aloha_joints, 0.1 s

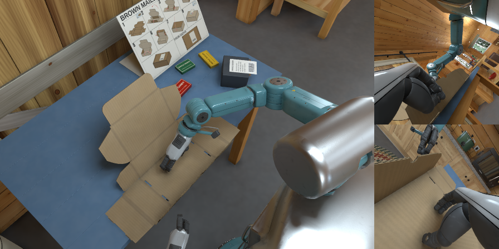R joints 73 26 -77 91 81 -56 -36, 497 -7 837, 12 1 -99, -2 100 1, 58, tips 13 11 124, 20 83 125, 4 84 125. L joints 53 72 -106 117 45 46 -12, 333 141 848, 44 -72 -53, -15 52 -84, 0, tips 12 -46 118, 21 -42 122, 2 -49 124. Torso joints 260. Base. Camera 151 387 1823, 35 -45 -82, -77 -64 3
[0.920, 1.251, -1.850, 2.045, 0.786, 0.803, -0.211, 0.00, 0.012, -0.046, 0.118, 0.021, -0.042, 0.122, 0.002, -0.049, 0.124, 1.275, 0.448, -1.339, 1.580, 1.417, -0.975, -0.624, 0.60, 0.013, 0.011, 0.124, 0.020, 0.083, 0.125, 0.004, 0.084, 0.125, 0.260, 0.000, 0.000, 0.000]

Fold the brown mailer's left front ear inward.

[1.057, 1.277, -1.884, 1.968, 0.606, 0.752, 0.056, 0.00, 0.012, -0.036, 0.120, 0.024, -0.049, 0.125, 0.004, -0.049, 0.125, 1.260, 0.447, -1.348, 1.567, 1.415, -0.970, -0.639, 0.61, 0.015, 0.011, 0.124, 0.021, 0.083, 0.125, 0.004, 0.083, 0.125, 0.259, 0.000, 0.000, 0.000]
